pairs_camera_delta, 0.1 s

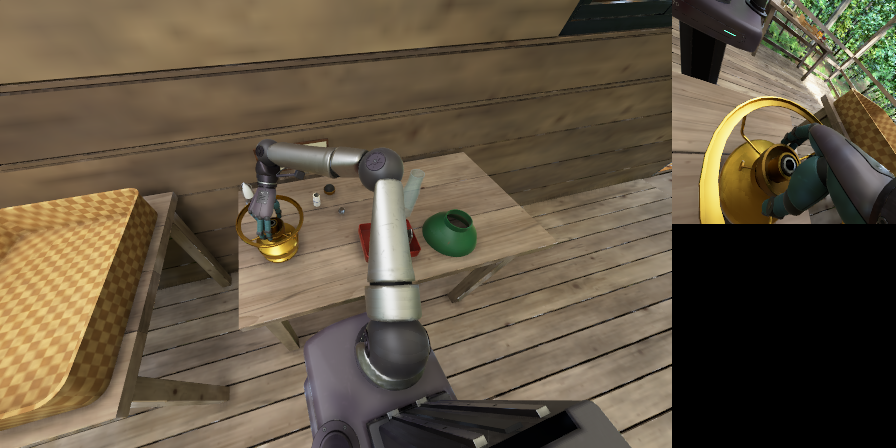R -211 6 755, 0 62 79, -25 76 -60, 80, tips 15 -1 125, 24 94 126, 6 94 126, -10 41 57, -22 42 51. Base. Head -17 52. Camera 730, 0 -62 -79

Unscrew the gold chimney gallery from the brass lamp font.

position x=+0 y=-1 z=-2 rotation rx=+0.0 ry=+10.6 rz=+13.5 grip=+13 thumb thumb_x=+0 thumb_y=-6 thumb_z=-1 index index_x=+0 index_y=+8 index_z=+0 middle middle_x=+1 middle_y=+9 middle_z=-1 ring ring_x=+0 ring_y=-1 ring_z=+5 little little_x=+1 little_y=-2 little_z=+3 | base forward=+0 left=+0 turn_left=+0.0 | head pan=+0.0 tilt=-0.1
